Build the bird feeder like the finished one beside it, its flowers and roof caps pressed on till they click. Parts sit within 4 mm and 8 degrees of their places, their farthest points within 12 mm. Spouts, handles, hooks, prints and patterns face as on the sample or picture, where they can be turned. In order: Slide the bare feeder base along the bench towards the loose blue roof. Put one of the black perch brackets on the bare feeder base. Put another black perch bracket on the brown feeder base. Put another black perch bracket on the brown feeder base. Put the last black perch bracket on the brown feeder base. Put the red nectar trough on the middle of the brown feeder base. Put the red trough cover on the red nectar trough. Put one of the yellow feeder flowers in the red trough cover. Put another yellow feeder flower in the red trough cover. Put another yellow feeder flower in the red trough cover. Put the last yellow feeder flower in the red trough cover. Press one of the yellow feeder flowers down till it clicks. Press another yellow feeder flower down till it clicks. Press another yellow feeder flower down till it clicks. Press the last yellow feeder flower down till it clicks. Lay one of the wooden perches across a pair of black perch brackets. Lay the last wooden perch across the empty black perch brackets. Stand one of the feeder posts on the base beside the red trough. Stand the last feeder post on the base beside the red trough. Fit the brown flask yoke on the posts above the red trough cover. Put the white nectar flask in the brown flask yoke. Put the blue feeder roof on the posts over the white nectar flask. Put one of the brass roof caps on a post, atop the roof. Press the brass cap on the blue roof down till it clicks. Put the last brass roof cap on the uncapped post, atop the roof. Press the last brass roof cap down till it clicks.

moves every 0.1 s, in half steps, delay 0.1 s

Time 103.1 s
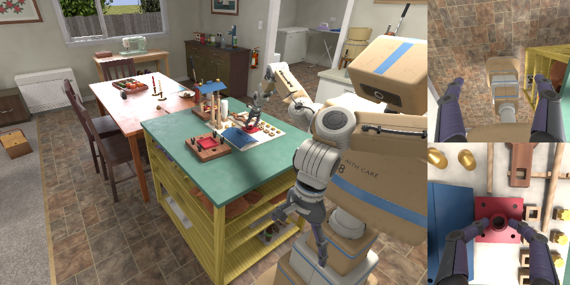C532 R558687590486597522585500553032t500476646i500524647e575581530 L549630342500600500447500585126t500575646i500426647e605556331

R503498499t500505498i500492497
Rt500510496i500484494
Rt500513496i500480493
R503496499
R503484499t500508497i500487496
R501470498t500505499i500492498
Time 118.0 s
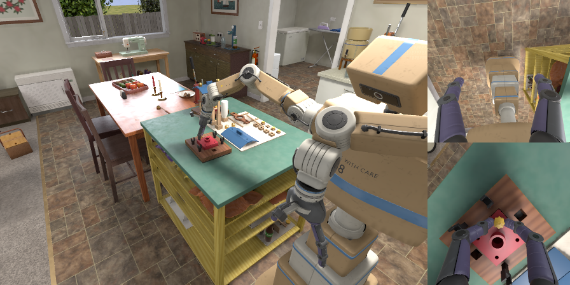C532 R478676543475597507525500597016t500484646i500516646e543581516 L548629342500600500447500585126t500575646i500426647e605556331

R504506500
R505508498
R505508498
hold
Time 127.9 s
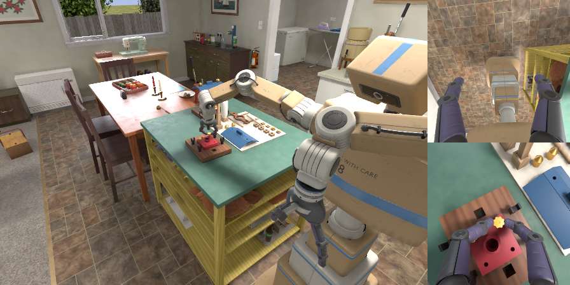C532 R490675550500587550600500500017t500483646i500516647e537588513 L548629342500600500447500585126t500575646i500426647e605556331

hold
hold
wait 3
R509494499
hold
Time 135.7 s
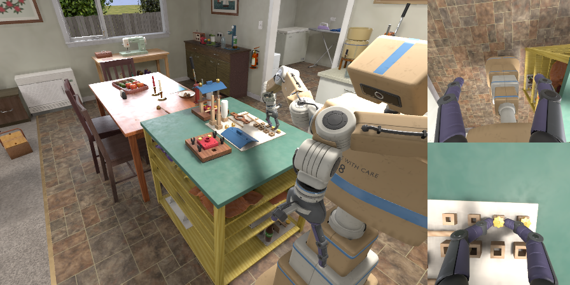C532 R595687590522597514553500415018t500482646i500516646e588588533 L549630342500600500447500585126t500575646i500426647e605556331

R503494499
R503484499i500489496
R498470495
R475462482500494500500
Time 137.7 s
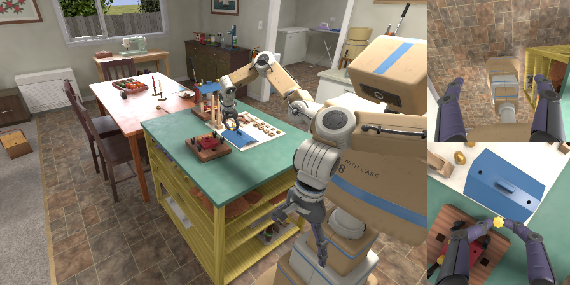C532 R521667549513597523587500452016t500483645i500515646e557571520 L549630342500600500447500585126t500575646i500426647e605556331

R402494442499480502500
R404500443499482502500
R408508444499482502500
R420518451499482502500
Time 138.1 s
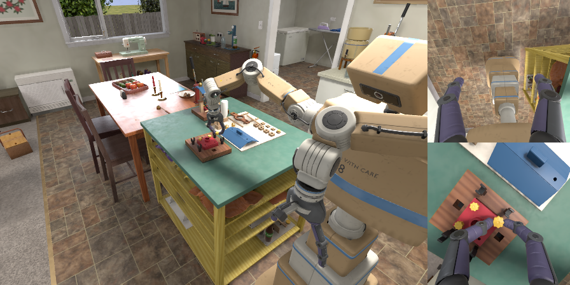C532 R500667537510596524593499464016t500483645i500515646e542577513 L548630342500600500447500585126t500575646i500426647e605556331

R438526461499484502500
R463528475
R485526488499494504500
R497516497
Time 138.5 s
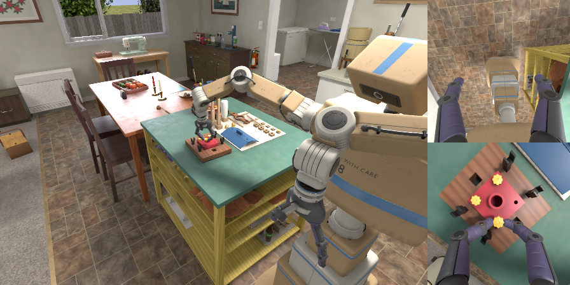C532 R486673529508596525596499473016t500483645i500515646e530581502 L548630342500600500447500585126t500575646i500426647e605555331

R503506499
hold
hold
hold
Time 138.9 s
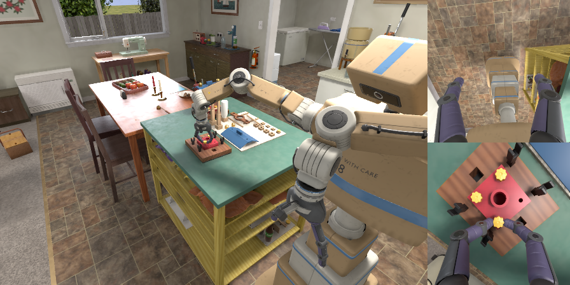C532 R485675529506597525597500475016t500483645i500515646e530582503 L548629342500600500447500585126t500575646i500426647e605555331

R504496500
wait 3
R507494498
hold
R506496500
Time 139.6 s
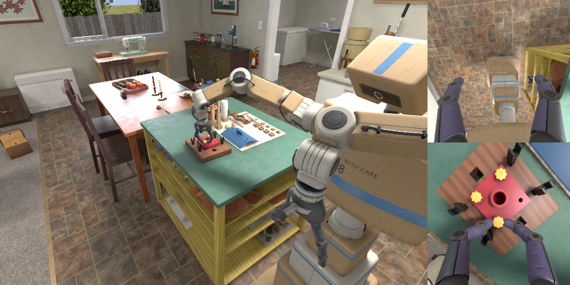C532 R485675529506597524597500475016t500483645i500515646e530582503 L548630342500600500447500585126t500575646i500426647e605555331

hold
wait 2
R504500500
R504504500
R503506499
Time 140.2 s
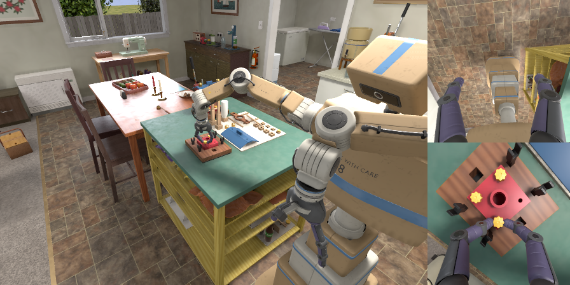C532 R485676529506597525597500475016t500483645i500515646e530582503 L548629342500600500447500585126t500575646i500426647e605555331

R503506499
R504506500
R504504500502502501500
hold
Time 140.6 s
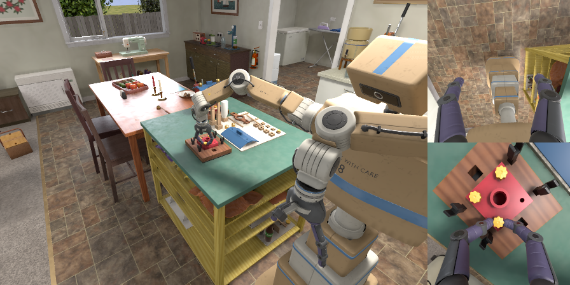C532 R485678529506597525597500475016t500483645i500515646e530584503 L548630342500600500447500585126t500575646i500426647e605555331

R504496500500500500500
hold
hold
hold
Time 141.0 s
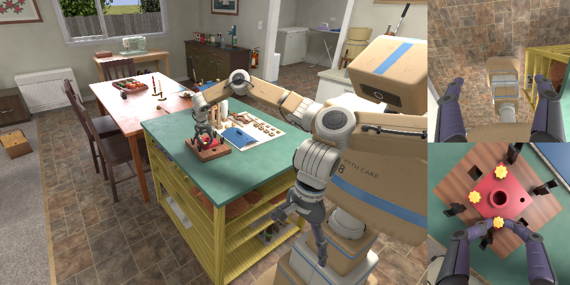C532 R485678529506597525597500474016t500483645i500515646e529584502 L548630342500600500447500585126t500575646i500426647e605556331

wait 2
Rt500505498i500493498
R505498498t500501500i500498500
Rt500498500i500501500
R504496500t500496500i500504500
R504496500t500493500i500508500
R504492500t500491500i500512500
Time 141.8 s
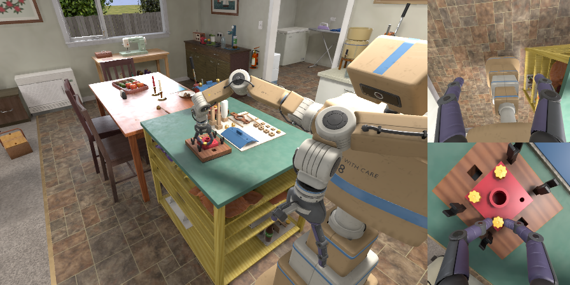C532 R485678529506597525597500474020t500480645i500516646e529584502 L549629342500600500447500585126t500575646i500426647e605556331

R504484500t500494501i500513501
R506474500i500507501
R519464505500504500500i500501500
R540458514500508500500
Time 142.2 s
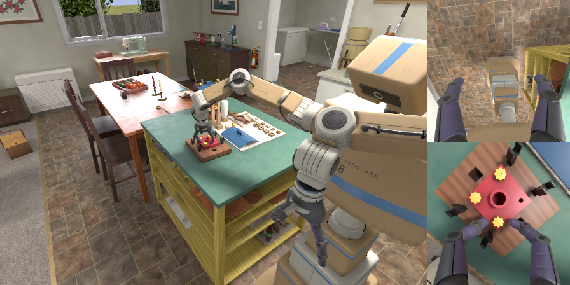C532 R485676529506597525597500474041t500472646i500529647e530582503 L548629342500600500447500585126t500575646i500426647e605555331

R569466527500512500500i500498500e550478548
R592480539500516500500e564478555
R603488543500518500500
R603492543501518498500
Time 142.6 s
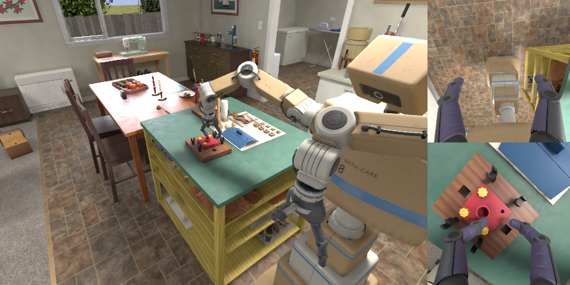C532 R498670535508597524594500466039t500472646i500528646e541577512 L548629342500600500447500585126t500575646i500426647e605555331

R605494544501518498500
R605496544501518498500
R605496544501518498500
R603498543501520498500
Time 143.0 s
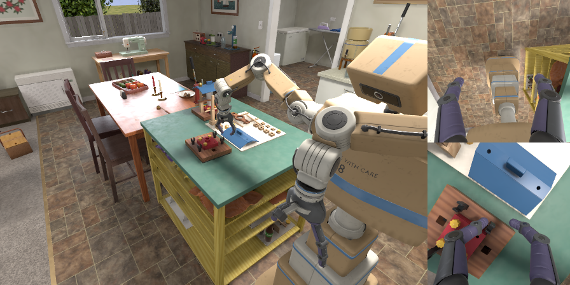C532 R518669544511597523589500455039t500472646i500527647e556571520 L549630342500600500447500585126t500575646i500426647e605556331

R603500543500520500500
R602500542500518500500
R605500544500518500500
R602500542500518500500
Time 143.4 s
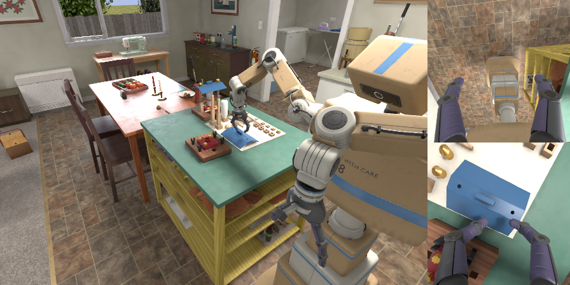C532 R540670553514597521582500443039t500472646i500527647e570566523 L549630342500600500447500585126t500575646i500426647e605556331

R599502543500518500500
R599502543501518498500
R601504544501518498500
R602506542500518500500
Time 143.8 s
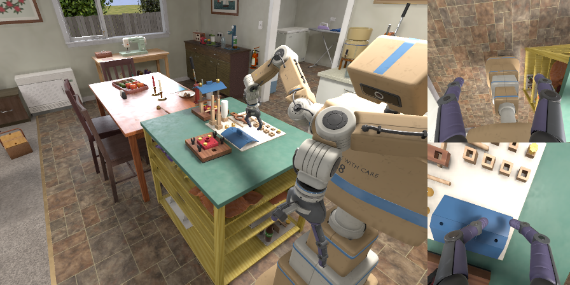C532 R561671562517597519574500433039t500472646i500527647e581564524 L549630342500600500447500585126t500575646i500426647e605556331

R602508542500518500500
R602508542500518500500
R601512544502518501500e542526512
R598516541503516499500e540532514
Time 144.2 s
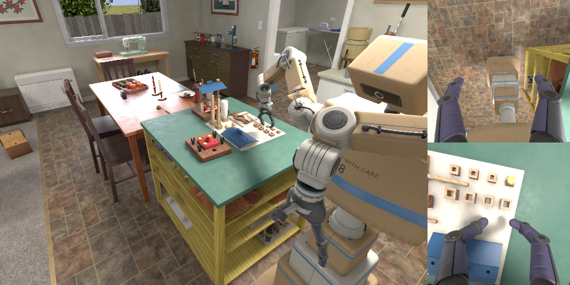C532 R582673571519597516564500423039t500472646i500527647e590566525 L549630342500600500447500585126t500575646i500426647e605556331

R585518536501514498500
R566520528500512500500
R541522516500508500500
R521520506503506499500
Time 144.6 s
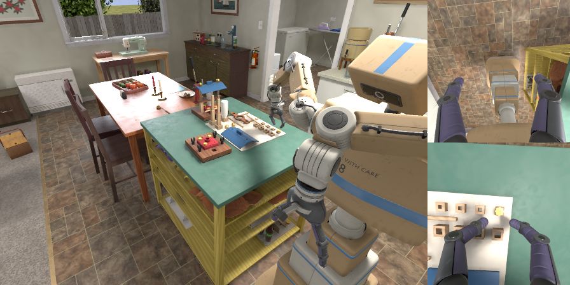C532 R599678579521597514556500417039t500472646i500527647e597573528 L549630342500600500447500585126t500575646i500426647e605556331

R507512503
R504504501
R503500499500500500500
hold
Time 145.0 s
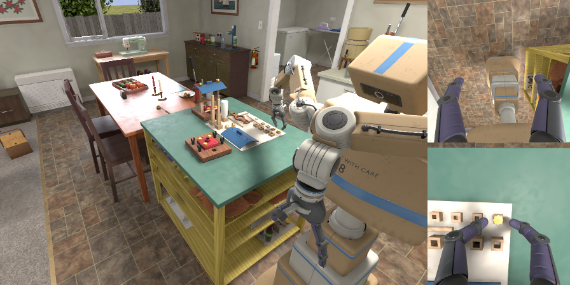C532 R602681580522596514553500415039t500472646i500527647e598576529 L549630342500600500447500585126t500575646i500426647e605556331

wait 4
R500498500
hold
R501500498
hold
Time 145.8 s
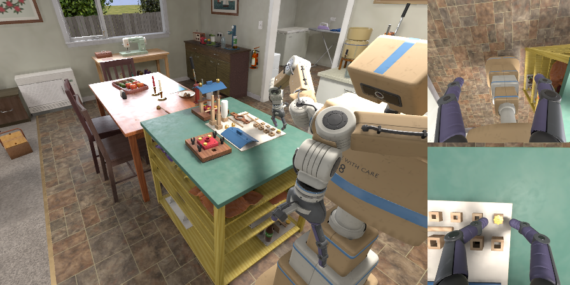C532 R602681580522596514553500415039t500472646i500527647e598576529 L549630342500600500447500585126t500575646i500426647e605556331

hold
R503510499t500506500i500495500
R503522499
R502524501t500506500i500495500
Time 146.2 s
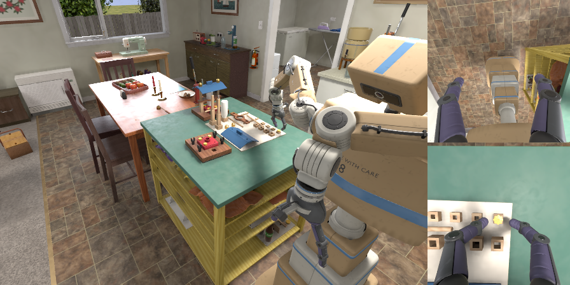C532 R602683580522597514553500415036t500474646i500526647e598577529 L549630342500600500447500585126t500575646i500426647e605556331

R503520499t500506500i500495500
R503510499t500506500i500495500
R503504499t500506500i500495500
Rt500506500i500495500
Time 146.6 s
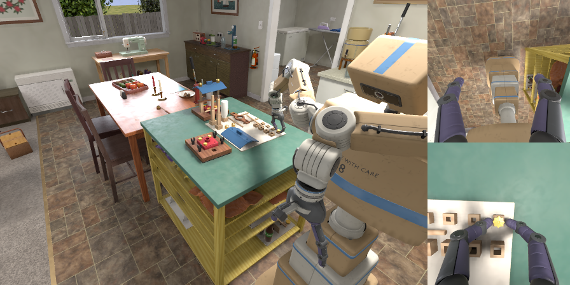C532 R602687580522597514553500415022t500482646i500520647e597580530 L549630342500600500447500585126t500575646i500426647e605556331

Rt500500499i500495500
Rt500504498i500496498
Rt500508497i500491497
Rt500511496i500488495
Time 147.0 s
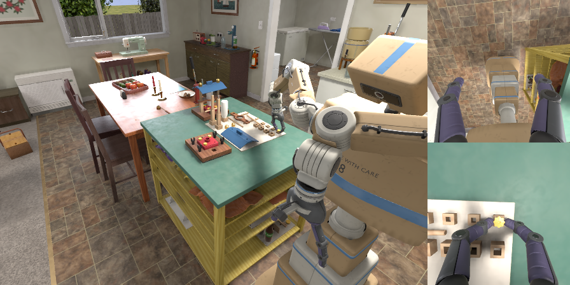C532 R602687580522597514553500415018t500483646i500517647e597580530 L549630342500600500447500585126t500575646i500426647e605556331

hold
R503496499
R503484499
R499470497
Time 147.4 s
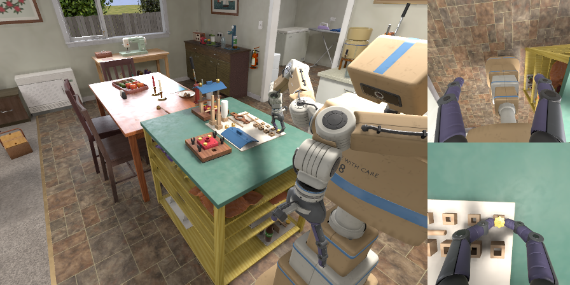C532 R601687580522597514553500415016t500485646i500517646e597580530 L549630342500600500447500585126t500575646i500426647e605556331

R479454487
R451446476
R423448465
R408458460499502502500
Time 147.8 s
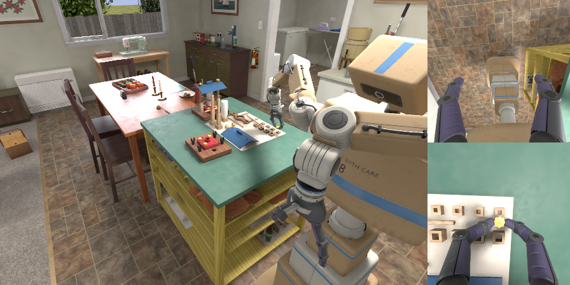C532 R596679578522596515553501415016t500485646i500517646e595573528 L549629342500600500447500585126t500575646i500426647e605556331

R399466456
R395470454498502499500
R397474455498502499500e448496497
R398478453
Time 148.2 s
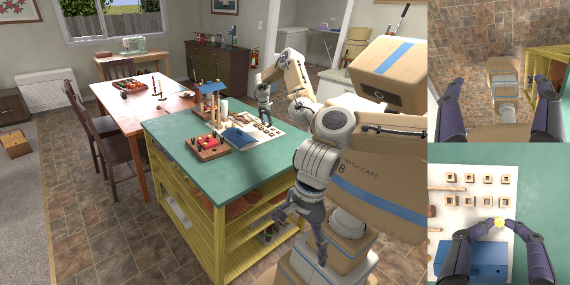C532 R575672569522596514553501415016t500485646i500517646e586566525 L549630342500600500447500585126t500575646i500426647e605556331

R397480455499502502500
R397482455
R395482454500502500500
R395484454500502500500
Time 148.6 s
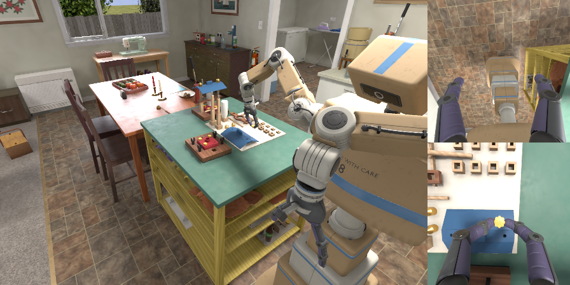C532 R553668560522596514552500414016t500485646i500517646e574566524 L549630342500600500447500585126t500575646i500426647e605556331

R397488455
R395492454499502502500
R394494454
R395498454e406534461
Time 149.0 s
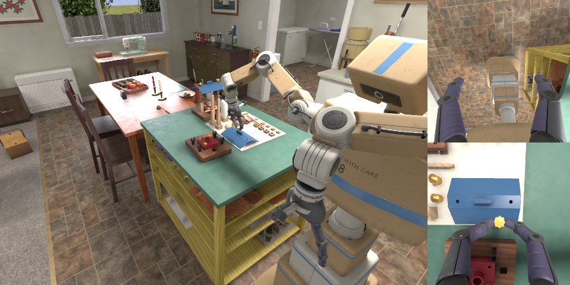C532 R530665550523596514550500414016t500485646i500517646e558571521 L549630342500600500447500585126t500575646i500426647e605556331

R405504458499502502500e410532451
R412508461
R423518465
R435528470
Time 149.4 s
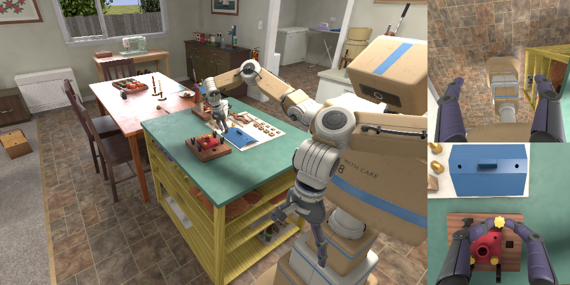C532 R509667541523596513549500413016t500485646i500517646e540577512 L548630342500600500447500585126t500575646i500426647e605556331

R453532477
R479530487499500502500
R494520493
R501510498
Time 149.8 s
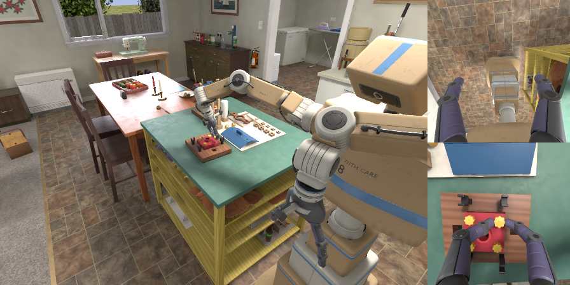C532 R499674537523596513549500413016t500485646i500517646e530584503 L548630342500600500447500585126t500575646i500426647e605556331

hold
hold
R505496498
hold
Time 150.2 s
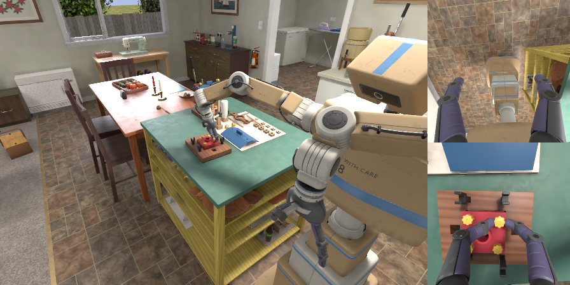C532 R498675537523597513549500413016t500485646i500517646e530585503 L548629342500600500447500585126t500575646i500426647e605556331

Rt500508497i500487495
hold
hold
R507494498
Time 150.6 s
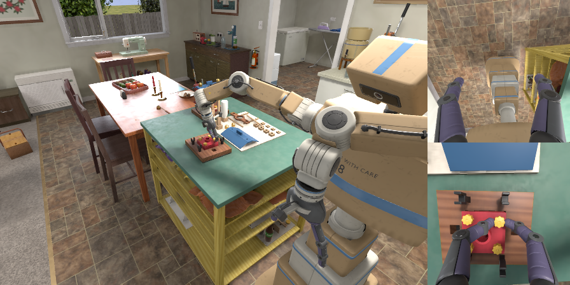C532 R498675537523597513549500413016t500485646i500517646e530585503 L548629342500600500447500585126t500575646i500426647e605556331

hold
hold
hold
hold
R504500500
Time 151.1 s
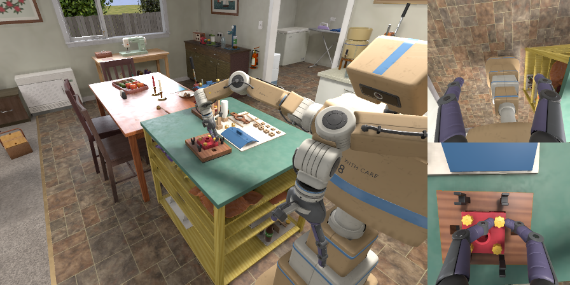C532 R499675537523597513549500413016t500485646i500517646e530585504 L548629342500600500447500585126t500575646i500426647e605556331

R504502501
R504504500
R503506499
R505508498
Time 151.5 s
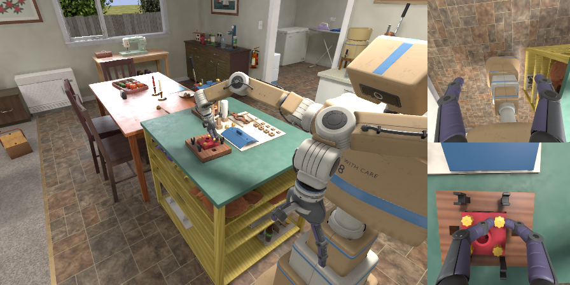C532 R498677537523597513549500413016t500485646i500517646e530586504 L548629342500600500447500585126t500575646i500426647e605556331

R505506498
R504496500
R504494500
Rt500505498
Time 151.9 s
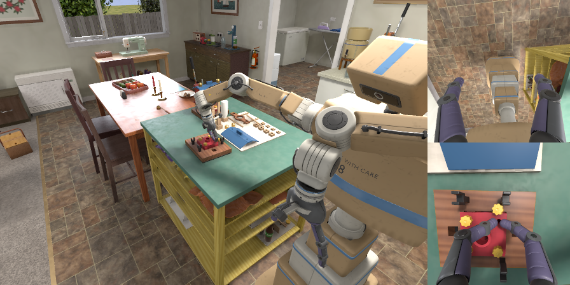C532 R498677537523597513549500413000t500491644i500507643e529586503 L548630342500600500447500585126t500575646i500426647e605556331

Rt500504499i500497499
hold
hold
Rt500504499i500496499
